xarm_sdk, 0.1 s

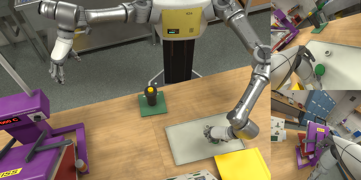R 629 -480 504, 0 0 -100, 87 -50 0, 104, tips 9 -10 133, 25 112 135, 7 113 135, -11 113 131. L 733 146 31, 0 0 -100, 22 97 -1, 32, tips 14 -17 124, 17 -84 124, 7 -47 80, -10 -44 71. Camera 1267 -87 1321, -54 -12 -83, -4 99 -12
right.set_servo_cartesian([629.3, -479.9, 504.4, 179.9, 0.0, 60.0])
right.set_gripper_position(850)
right.move_thumb(8.8, -10.0, 133.1)
right.move_index(24.9, 112.2, 134.9)
right.move_middle(6.5, 112.7, 135.3)
right.move_ring(-11.4, 113.1, 131.3)
left.set_servo_cartesian([733.0, 145.6, 30.8, -179.7, -0.2, 167.1])
left.set_gripper_position(264)
left.move_thumb(14.0, -16.9, 123.7)
left.move_index(16.6, -83.8, 124.4)
left.move_middle(6.9, -46.7, 80.2)
left.move_ring(-10.3, -43.8, 71.0)

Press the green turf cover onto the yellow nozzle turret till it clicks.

right.set_servo_cartesian([629.2, -479.7, 504.5, 179.9, 0.0, 60.0])
left.set_servo_cartesian([733.0, 145.5, 31.3, -179.9, -0.1, 167.1])
left.set_gripper_position(265)
left.move_thumb(14.4, -16.7, 123.8)
left.move_index(16.6, -83.9, 124.5)
left.move_middle(6.9, -46.7, 80.3)
left.move_ring(-10.3, -43.8, 71.1)
